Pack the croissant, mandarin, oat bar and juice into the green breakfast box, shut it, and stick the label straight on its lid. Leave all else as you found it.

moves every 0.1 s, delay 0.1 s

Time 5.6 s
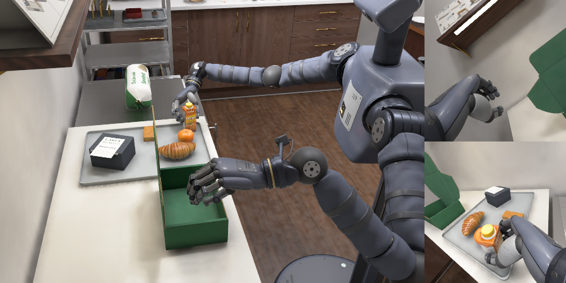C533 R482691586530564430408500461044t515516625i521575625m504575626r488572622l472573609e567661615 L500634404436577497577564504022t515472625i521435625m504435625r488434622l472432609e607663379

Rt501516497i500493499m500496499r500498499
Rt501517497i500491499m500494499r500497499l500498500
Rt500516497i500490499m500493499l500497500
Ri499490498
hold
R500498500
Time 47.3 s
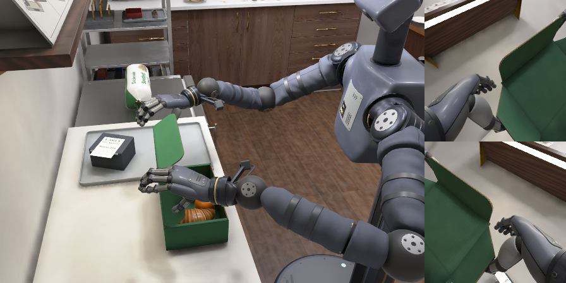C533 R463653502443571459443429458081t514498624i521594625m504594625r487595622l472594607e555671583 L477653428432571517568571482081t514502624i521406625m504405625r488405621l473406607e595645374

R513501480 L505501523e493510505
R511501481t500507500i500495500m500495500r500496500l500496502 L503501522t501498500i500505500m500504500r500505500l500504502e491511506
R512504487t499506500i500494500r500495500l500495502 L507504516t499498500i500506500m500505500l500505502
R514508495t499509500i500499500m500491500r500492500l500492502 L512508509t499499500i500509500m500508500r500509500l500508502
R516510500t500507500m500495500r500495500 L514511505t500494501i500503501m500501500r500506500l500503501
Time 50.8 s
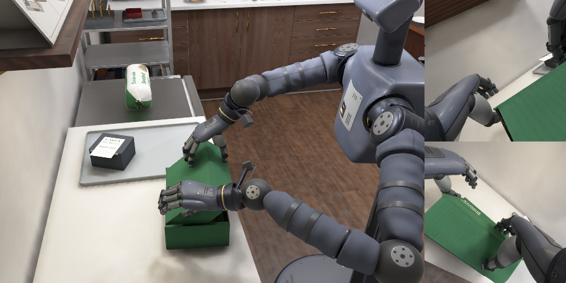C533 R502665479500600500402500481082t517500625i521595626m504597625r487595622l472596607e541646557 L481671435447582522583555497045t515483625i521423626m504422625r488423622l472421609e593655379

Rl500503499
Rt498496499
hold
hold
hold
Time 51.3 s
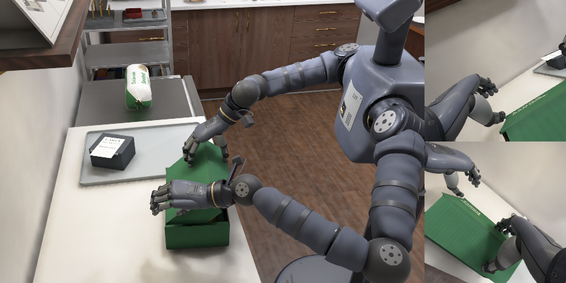C533 R502665479499600500402500481086t515496624i521597626m505597625r487596622l472597606e541647558 L479670436450583523585552499047t515484625i521422625m504422626r488422622l472420609e590655380

R501502500499500505500t499503501i500501500m499500500r500497500l500497501 L473507512508495486500
R501505500498500510500t500509501i500498500m499498500r500495500l500496502 L448514525515490472500
R499507502497500511500t501510501i500497500 L448519536515491472500
R498507502497500511500m500498500 L462525538511493478500
R500505500498500513500t500507500i500497500m500497500r500498500l500498501 L478528532507494486500
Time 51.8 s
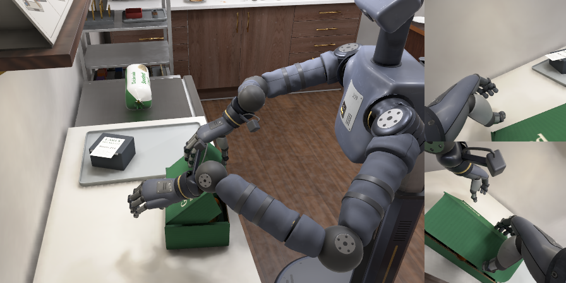C533 R502667479488599498402488482080t515500625i521595626m504595625r487592622l472594607e541649560 L463676445473590534596523515047t515484625i521422625m504422626r488422622l472420609e569659395

R502504499498500514500t499507500i500497500m500497500r500497500l500497501 L489529524504496492500
R502506499498500515500t499506500i500497500m500497500r500497500l500497501 L497527516502498496500
R499507499498499514500t500506500i500496500m500496500r500496500l500497501 L502523511
R499507500498499513500t501506500m500496500r500496500l500497501 L502514507
R499507500497500512500t501506500i500496500m500496500r500496500l500496500e503506507 L501505502500500500500
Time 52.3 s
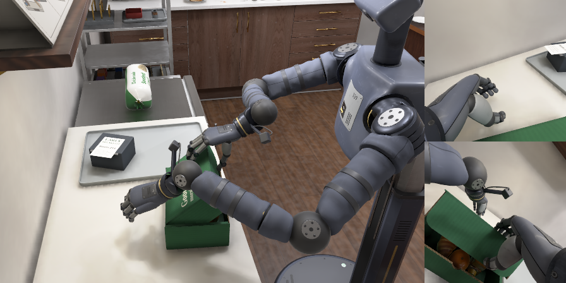C533 R501669478464593493409463482069t514507624i520590626m504591625r487588622l472590609e543654565 L458691457485590540597506521047t515484625i521422625m504422626r488422622l472420609e560664407

R499506500497500512500t501506500i500496500m500496500r500496500l500496500
R500506500498500512500t501505500i500495500m500496500r500496500l500497500
R500508500498500511500t501505500m500496500l500497500
R501509500498500510500t501505500i500496500m500496500r500496500l500497500
R502508500499500507500t501506500i500496500l500497500
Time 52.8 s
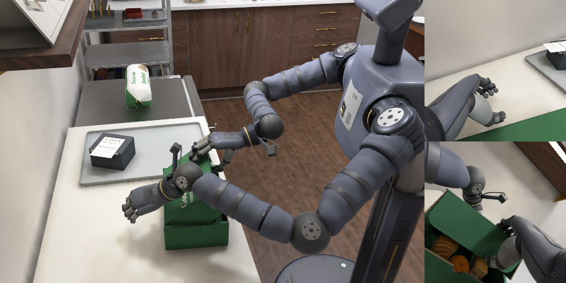C533 R501671478444582489419443484058t514512624i520585626m504585625r488583622l472584609e545658568 L458692458485590540597506521047t515484625i521422625m504422626r488422622l472420609e560664408

R503509500499500505500i500496500m500497500r500499500l500498500 L500500500
R503509500499500504500t501506500i500496500l500498500
R504509500499500504500m500497500r500499500
R503507500i500496500
hold
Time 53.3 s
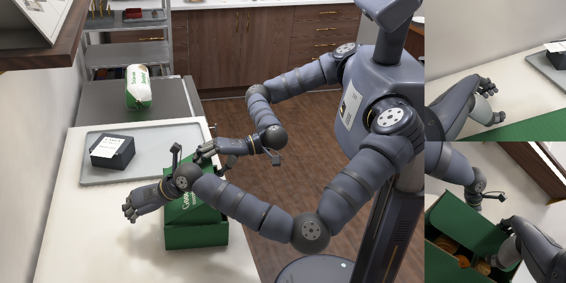C533 R502675479435575487426434486055t514514624i521584626m504584625r487582622l472580609e547662570 L458692458485590540597506521047t515484625i521422625m504422626r488422622l472420609e560664408

hold
R500501500501500495500e497495499
R501501500502500491500
R503502500502500490500t501506499i500495499m500496499l500499500
R505503501502500490500t501505500i500497500m500497500
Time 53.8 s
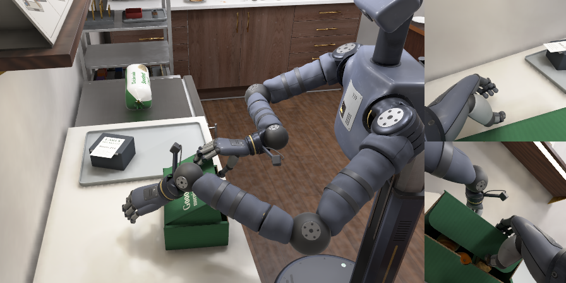C533 R503676479440579488423439485055t514514625i521584626m504583625r487581622l472580609e546661569 L458692458485590540597506521047t515484625i521422625m504422626r488422622l472420609e560665408

R506504501502500491500t500501500i500499500m500499500r500499500
R506504501501500494500t499499500i500500501m500501500r500501500l500501500
R506504501500500497500t499498500i500501500m500501500r500502500l500503500
R506505501
R507508501t500497500i500501500m500501500r500502500l500503500
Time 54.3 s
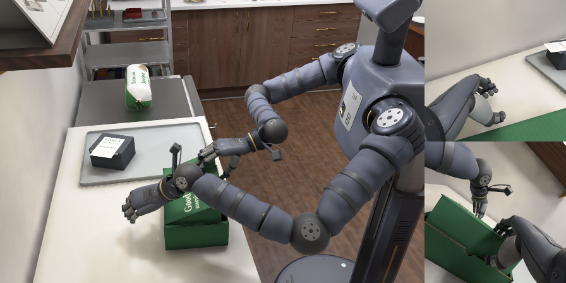C533 R506678479450586490415450483059t514513624i521587626m504586626r487583622l472581609e546661569 L458692458485590540597506521047t515484625i521422625m504422626r488422622l472420609e560665408

R508512501500500501500t500494500i500503500m500503500r500506500l500505500
R508515501500500503500t500491500i500507500m500506500r500509500l500511498
R507517501499500504500r500508499l500508499e504507502
R506518501t501495500i500504500m501503499r500504500l500506499
R503517500500500501500i501502500m501500499r500500499
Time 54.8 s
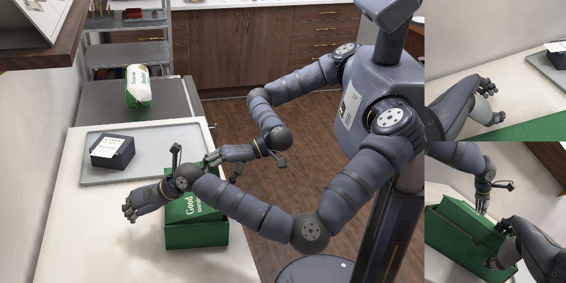C533 R510684480447584490417446484076t514504625i521595625m503595626r487592622l472592608e548664570 L458692458485590540597506521047t515484625i521422625m504422626r488422622l472420609e560665408

R501514500i501500500r500499500
R501511500m500497500
R501507500i500498500m500496500
Rm500495501
Ri500497500m500494501
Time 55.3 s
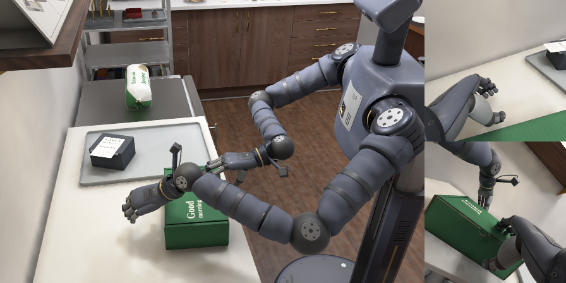C533 R511690480446584490418445484081t515502625i521597625m504597625r487593621l472592608e550668570 L458692458485590540597506521047t515484625i521422625m504422626r488422622l472420609e560665408

hold
Ri500497500m501493500
R500497500m501493500e499494499 L500496500e500494499
R500489500m501492500e499487499 L500488500e500486499
R500480500m500495500e500481499 L500480500e500481500
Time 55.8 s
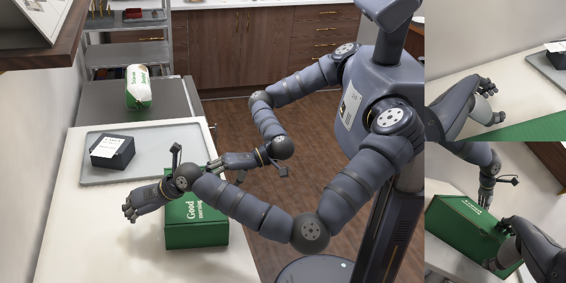C533 R511690480446584490418445484077t515502625i521595625m504593625r487593621l472592608e550667570 L458691458485591540597506521047t515484625i521422625m504422626r488422622l472420609e560664407

R500475500i500498500m499501500e499478499 L501475501e499478500
R500474500m499503500e499478499 L501475501e499478500
R500478501e500480500 L500479500e500479500
R500480500e500480500 L500480500e500480500
R500481500e500480499 L500481500e500480500
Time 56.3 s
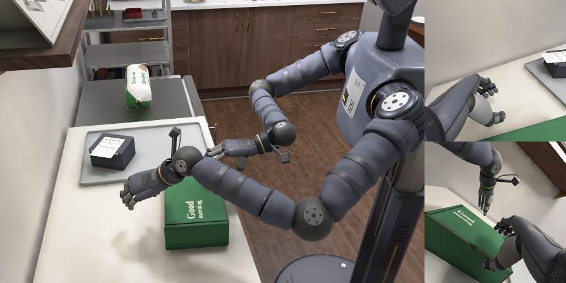C533 R511677480447584490418446484075t515502625i521592625m504591625r487593621l472592608e550655570 L458679458485590540597506522047t515484625i521422625m504422626r488422622l472420609e560652407

R500480500e500480499 L500481500e500480500
R500483500e501481500 L500483500e501481500
R500489500e501485500 L500489500e501485501
hold
hold
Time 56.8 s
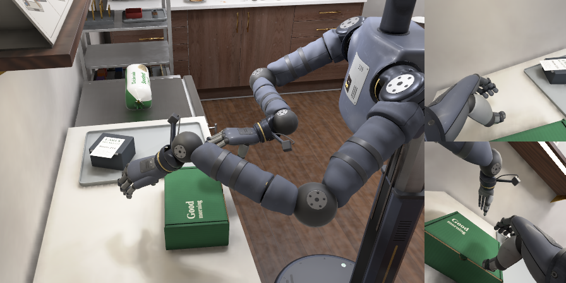C533 R511668480447584490418446484075t515502625i521592625m504592625r487593621l472592608e550645570 L458669458485590540597506522047t515484625i521422625m504422626r488422622l472420609e560642407

hold
L500498500
hold
B502500497
B511500485
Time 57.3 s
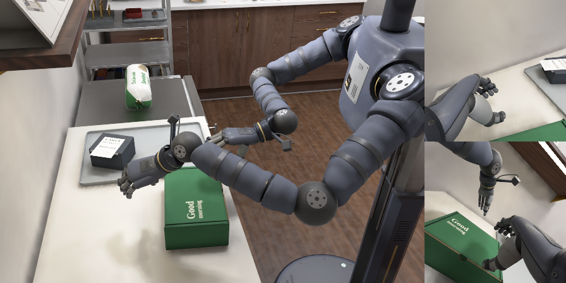C533 R510668480447584490418446484075t515502625i521592625m504592625r487593621l472592608e550645570 L458669458485590540597506521047t515484625i521422625m504422626r488422622l472420609e560642407

B525499467
R496502503 L495503504 B538498451
R493503505 B545498443
B546498441
B542498445
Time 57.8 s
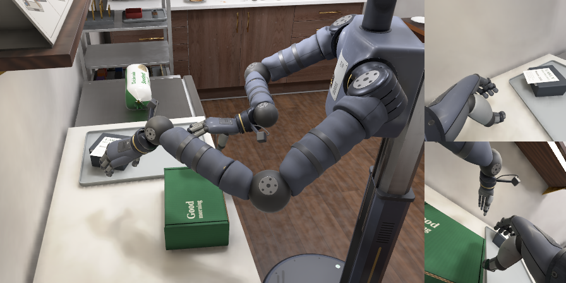C533 R493668498446584497416446495075t515502625i521592625m504592625r487593621l472592608e544645583 L438670484491590542599506508047t515484625i521422625m504422626r488422622l472420609e532642420

L505496499 B533499457
B520499475
L504497496
R503498496
hold
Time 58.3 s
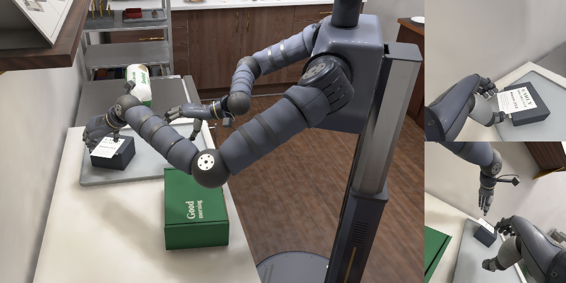C533 R477668520446584504416446507075t515502625i521592625m504592625r487593621l472592608e540645596 L421670514497591542600506494047t515484625i521422625m504422626r488422622l472420609e506642437

hold
L499501501
hold
hold
hold
